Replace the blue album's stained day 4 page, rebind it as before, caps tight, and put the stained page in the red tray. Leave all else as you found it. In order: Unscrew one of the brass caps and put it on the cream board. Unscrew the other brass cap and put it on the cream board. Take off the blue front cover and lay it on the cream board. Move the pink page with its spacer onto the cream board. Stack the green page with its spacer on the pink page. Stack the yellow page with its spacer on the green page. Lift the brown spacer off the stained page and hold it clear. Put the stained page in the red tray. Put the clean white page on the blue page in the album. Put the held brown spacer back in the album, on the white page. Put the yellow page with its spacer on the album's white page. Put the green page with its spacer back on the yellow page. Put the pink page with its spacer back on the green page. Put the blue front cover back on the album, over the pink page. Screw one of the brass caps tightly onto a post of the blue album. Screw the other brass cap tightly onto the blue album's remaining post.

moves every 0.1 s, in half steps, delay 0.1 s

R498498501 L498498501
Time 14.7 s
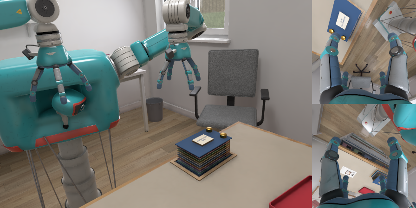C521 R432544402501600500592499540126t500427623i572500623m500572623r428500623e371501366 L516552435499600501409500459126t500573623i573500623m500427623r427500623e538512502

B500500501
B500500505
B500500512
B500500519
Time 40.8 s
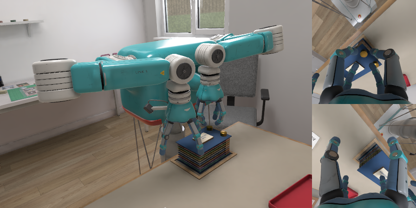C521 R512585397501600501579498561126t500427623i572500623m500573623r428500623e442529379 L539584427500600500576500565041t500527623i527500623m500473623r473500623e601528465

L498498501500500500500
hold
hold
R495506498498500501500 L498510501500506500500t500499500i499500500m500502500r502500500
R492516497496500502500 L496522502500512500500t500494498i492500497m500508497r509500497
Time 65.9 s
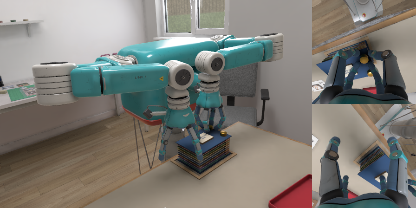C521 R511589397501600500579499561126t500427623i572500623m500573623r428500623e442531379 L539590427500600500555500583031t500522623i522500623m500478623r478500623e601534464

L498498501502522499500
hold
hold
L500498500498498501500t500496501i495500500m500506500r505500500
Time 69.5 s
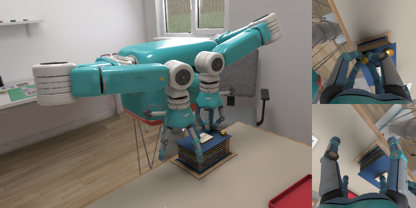C521 R511589397501600501579499561126t500427623i572500623m500573624r428500623e442531379 L539590427500600500595500468015t500514623i514500622m500486622r486500622e597519466

Rm500497501 L498494501499402503500t500490494i487500492m500515492r514500492
L498492501500440500500t500492496i491500495m500511495r511500495
L498490501500478500500t500491495i489500494m500513493r513500493
L498490501500496500500t500489495i486500493m500515492r515500492
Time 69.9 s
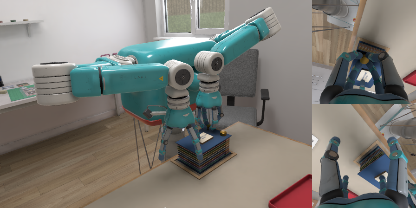C521 R511589397501600501579499561126t500427623i572500623m500572624r428500623e441531379 L539590427501600500597500525015t500514622i514500622m500486623r485500622e595514467

Lt500488493i484500491m500517490r517500490
hold
Rm500498500 Li485500491
Lt500491495i488500494m500513493r513500493
L499496503500504500500t500497499i496500498m500505498r505500498
L499500503500508500500t500501500i501500500m500499500r499500500
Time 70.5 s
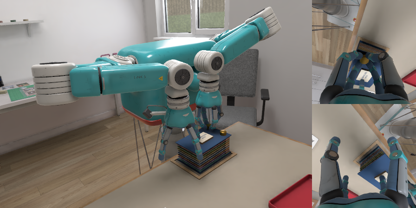C521 R511589397501600501579498561126t500427623i572500623m500572623r428500623e441531379 L539589427500600500597500525014t500514622i513500622m500486622r485500622e595514467

L501500502500514500500t500502500i502500500m500498500r498500500
L501498502500526500500t500503500i503500500m500497500r497500500
L499498503500556500500t500504500i504500500m500496500r496500500
Rm500497502 L498500501500584500500t500505500i505500500m500494500r495500500
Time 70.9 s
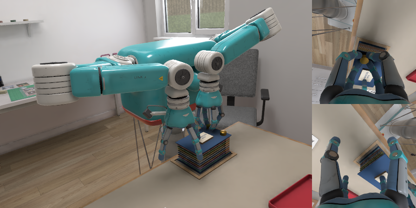C521 R511589397501600501579499561126t500427623i572500623m500573623r428500623e441531379 L539590427500600500599500513019t500517622i516500622m500484623r483500623e596515466

L500500500501594497500i505500501
L500498500501598497500i504500501
L501498502499598498500t500502501
L501498502500600500500
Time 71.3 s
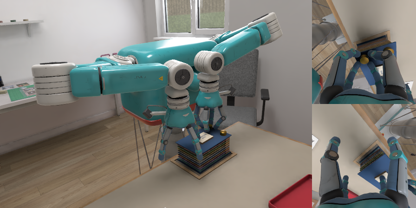C521 R511589397501600501579499561126t500427623i572500623m500573623r428500623e441531379 L539590427500600500585500448029t500521622i521500623m500479623r479500623e597519466

L501498502502598499500m500499500
L498498501499598498500i501500500
L498498501499598498500
L500498500502598499500
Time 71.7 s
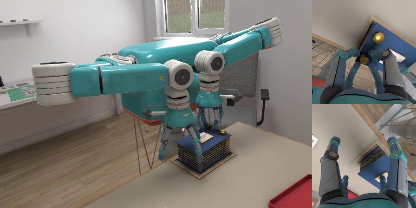C521 R511589397501600501579499561126t500427623i572500623m500573623r428500623e441531379 L539590427500600500526500404031t500523623i522500623m500478623r478500623e599523465

L500498500502598499500m500499501
L499498503500598500500
L499498503499598498500
Rm500497501 L500498500499598498500
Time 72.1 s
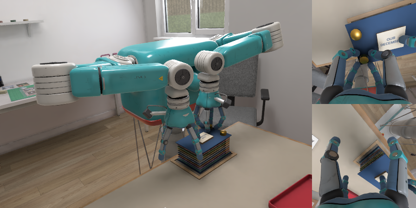C521 R511589397501600501579499561126t500427623i572500623m500573623r428500623e441531379 L539590427500600500454500411032t500523623i522500623m500477623r478500623e600526465

L500498500502598499500
L500498500502600499500
L500498500500600500500r499500501
L498498501500592500500
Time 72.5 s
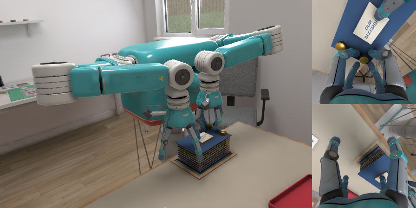C521 R511589397501600501579499561126t500427623i572500623m500573623r428500623e441531379 L539590427500600500406500466032t500523623i522500623m500477624r478500623e600528464

L499498503500556500500
L500498500500520500500
Lm500502499
L498500501
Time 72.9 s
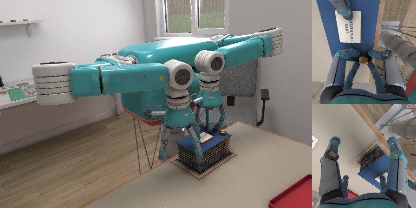C521 R511589397501600501579499561126t500427623i572500623m500573623r428500623e441531379 L539590427500600500400500509034t500523623i522500623m500476624r478500623e600530464

L498500501t500495500i497500500r504500500
L500500500499498498500i496500500r505500500
L502500499499494498500t500494500
L502500499498490501500t500495499i496500500r505500500
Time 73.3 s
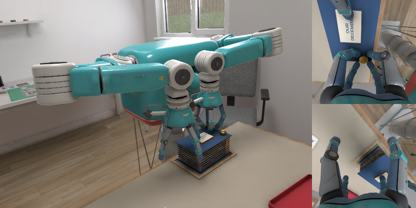C521 R511589397501600501579499561126t500427623i572500623m500573623r428500623e441531379 L539590427501600500400501508029t500519623i520500623m500476623r481500623e600530464

L502500499498488501500t500496500i496500500m500501500r504500500
L500500500500478500500t500499500i496500500
L500500500500462500500t500496498i496500498m500505498r504500498
L502502499500432500500t500491495i490500494m500513494r510500494
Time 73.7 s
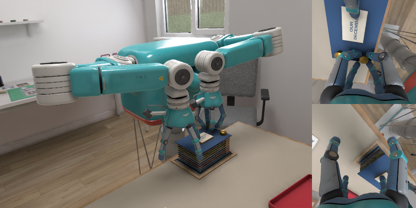C521 R511589397501600501579499561126t500427623i572500623m500573623r428500623e441531379 L539590427500600500400500495025t500516624i516500623m500477623r485500623e600530464

L502500499500406500500t500487493i483500490m500519491r516500490
L502500499498394501500r516500491
L501498502498390501500m500510495
L501498502500390500500
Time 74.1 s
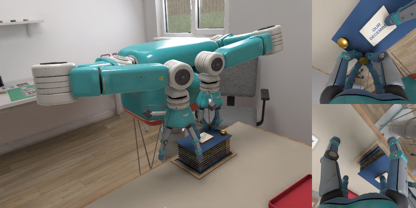C521 R511589397501600501579499561126t500427623i572500623m500573623r428500623e441531379 L539590427500600499427500432014t500514622i515500621m500486620r487500621e600528465

L503498501500390500500
L503498501500390500500
L501498502500390500500
L501498502498390501500
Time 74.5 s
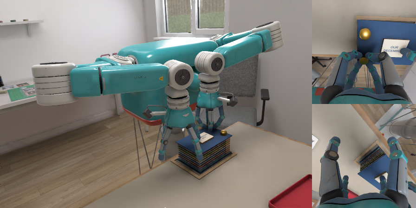C521 R511589397501600501579499561126t500427623i572500623m500573623r428500623e441531379 L539590427500600500501500400014t500514622i515500621m500486620r487500621e599525465

L501496502499392503500
L501496502501392502500
Rm500496502 L501498502501390502500
L499498503500390500500
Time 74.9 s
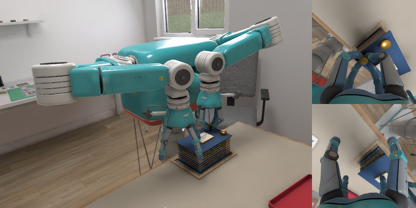C521 R511589397501600501579499561126t500427623i572500623m500573623r428500623e441531379 L539590426500600500574500433014t500514622i515500621m500486620r487500621e598522465

L499498503500392500500
Rm500495502 L499498503499392503500
L499496503499400503500
L499494503500438500500
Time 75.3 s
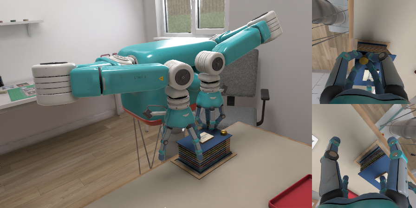C521 R511589397501600501579499561126t500427623i572500623m500574623r428500623e441531379 L540590427500600499600500508014t500514622i514500621m500486620r487500621e597517466

L498492501500478500500
Li485501492m500511494r515501492
Rm500494502 L498494501i485501492r515501492
Li485501492r515501492
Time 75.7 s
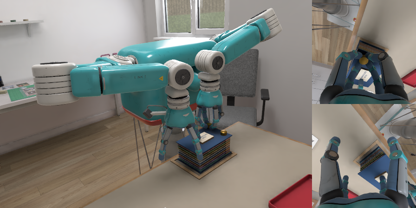C521 R511589397501600501579499561126t500427623i572500623m500573623r428500623e441531379 L539589427500600500596500527014t500514622i515500621m500486620r487500621e596515467

Li485501492r514501492
Li485502492r514502492
L500486500i485502492r514502492
L501476502500504500500i485502492r514502492
L505480506500524500500i485502492r514502492
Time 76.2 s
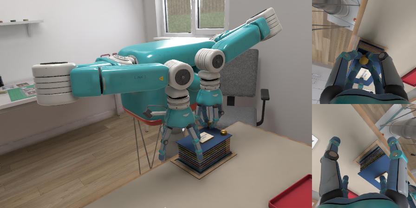C521 R511589397501600501579499561126t500427623i572500623m500573623r428500623e441531379 L539587427500600500597500526014t500514622i515500621m500486620r487500621e596515467

L511490510500548500500i485502492r514502492
L522494514499574498500i485502492r514502492
Rm500494502 L527492518501594497500i485502492r514502492
L527492520502604499500i485502492r514502492
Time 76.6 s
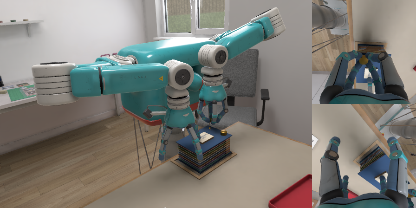C521 R511589397501600501579499561126t500427623i572500623m500573623r428500623e441531379 L543585429500600499599500483014t500514622i515500621m500486620r487500621e600515468

L529492519502606499500i485502492r514502492
L529492519499606498500i485502492r514502492
L527494520499604498500i485502492r514502492
L527498520502604499500i485503492r514503492
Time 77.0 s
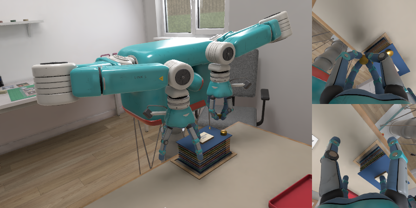C521 R511589397501600501579499561126t500427623i572500623m500573623r428500623e441531379 L550584433500600499556499417014t500514622i515500621m500486620r487500621e609518471

L529508519501606497500i485503492r514503492
L528522517501606497500i485503492r514503492
L529536519501604497500i485503492r514503492
L527552518502596499500i485503492r514503492
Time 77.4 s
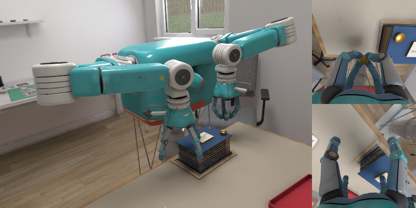C521 R511589397501600501579499561126t500427623i572500623m500573623r428500623e441531379 L557589438501600500471500404014t500514622i515500621m500486620r487500621e618525475

L522564514500584500500i485503492r514503492
L513570509500558500500i485503492r514503492
L508568507500534500500i485503492r514503492
L502548504i485503492r514503492
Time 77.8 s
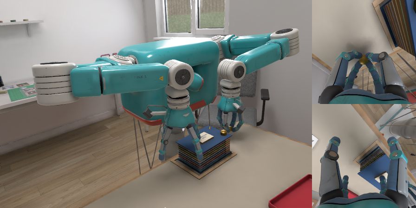C521 R511589397501600501579499561126t500427623i572500623m500573623r428500623e441531379 L560602440500600500433500426014t500514622i515500621m500486620r487500621e621533475

L501526502500504500500i485503492r514503492
Rm500494503 L500510500i485503492r514503492
Lt500490495i485503492m501512494r514503492
Li485503492r514503492
Li485503492r514503492
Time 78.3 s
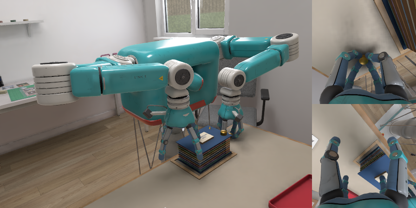C521 R511589397501600501579499561126t500427623i572500623m500573623r428500623e441531379 L561608440500600500429500429014t500513622i515500621m500486620r487500621e622537475

Lt500493496i488503494m500509495r511503494
Lt500497499i496501498m500503498r504501498
L500498500t500501500i501500500m500499500r499500500
Rm500495502 L500496500t500502500i502500500m500498500r498500500
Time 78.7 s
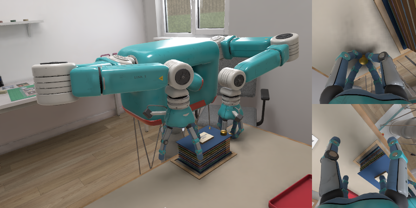C521 R511589397501600501579499561126t500427623i572500623m500572624r428500623e441531379 L561608440500600500429500429015t500513622i515500622m500486620r487500621e622537475

L500492500t500504500i503500500m500497500r497500500
Rm500495501 L498482501t500504500i504500500m500496500r496500500
L498474501t500511501i510500501m500489502r489500501
L500468500499506498500i508500501r489500501
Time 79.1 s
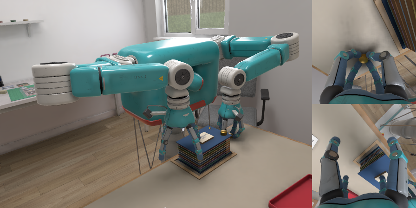C521 R511589397501600501579498561126t500427623i572500623m500573623r428500623e441531379 L561606440500600500430500429022t500517622i518500622m500482620r484500622e622536475

L498462496499514498500i506500501m500494502
L491446491500536500500i503500501m500497502r495500501
L489432485502560499500t500501500
L488436479502580499500t500501500
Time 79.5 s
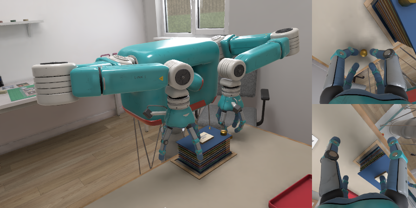C521 R511589397501600501579499561126t500427623i572500623m500573623r428500623e441531379 L560597439500600499420500440040t500527623i526500623m500474622r474500623e621532475

L486448476502592499500i501500500
L484462476500596500500
L485470474500598500500
Rm500494503 L485478474501598497500
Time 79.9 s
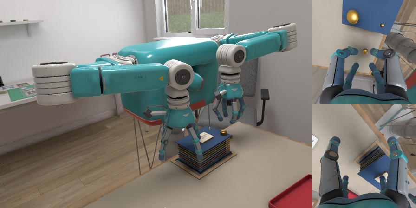C521 R511589397501600501579499561126t500427623i572500623m500573623r428500623e441531379 L557586434500600500400500501041t500528623i527500623m500473623r473500623e617528474

L486486476501598497500
L484494476500598500500
L486498476500598500500
L485498474500598500500
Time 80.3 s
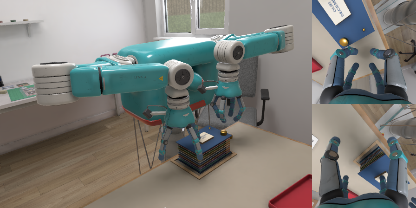C521 R511589397501600501579499561126t500427623i572500623m500573623r428500623e441531379 L554583427500600500434500575042t500528623i528500623m500473623r473500623e611530469

Rm500495502 L485498474502598499500
L485500474501600497500
L486498476499598498500
L484498476500598500500
